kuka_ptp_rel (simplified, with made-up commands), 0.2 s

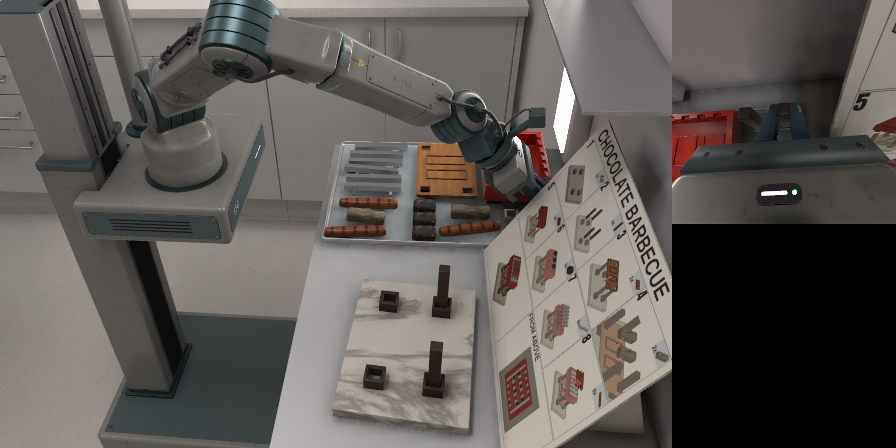R joints -129 -52 -126 97 -98 20 62, 740 -144 966, 72 0 -70, 0 -100 0, 15. Torso joints 523. Base. Camera 521 -1031 1637, -12 76 -63, 99 12 -5

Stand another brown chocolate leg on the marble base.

PTP_REL {A1 1.77, A2 1.82, A3 2.91, A4 -0.69, A5 8.59, A6 1.58, A7 -8.18}
GRIP(0.0)
